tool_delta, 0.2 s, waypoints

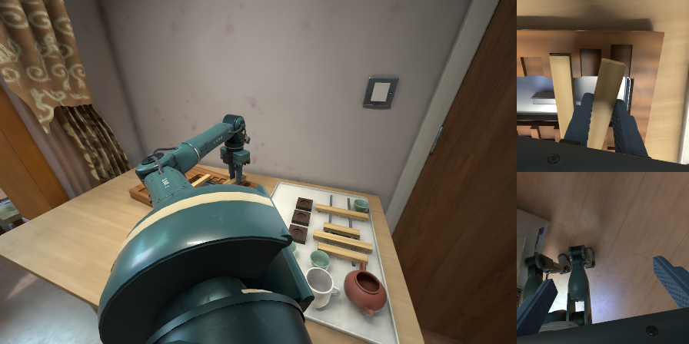R 387 155 -341, 0 100 0, 26 0 -96, 110. L -87 381 645, -2 100 -3, 76 0 -65, 23. Base. Head 75 29. Camera 1269, 0 48 88, 100 0 0

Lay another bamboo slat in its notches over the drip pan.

R500500500 L485448504499500484490 E499500
